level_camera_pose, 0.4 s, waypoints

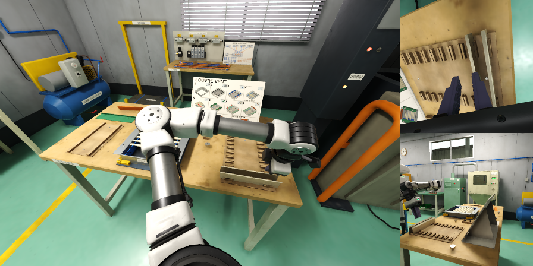R 259 436 343, 8 93 37, -18 37 -91, 19. Base. Head 0 39. Camera 551, 0 63 78, 100 0 0
R565609336508593537482537409019 B500500500 E500500

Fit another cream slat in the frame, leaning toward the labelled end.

R568615334508593536482536409019
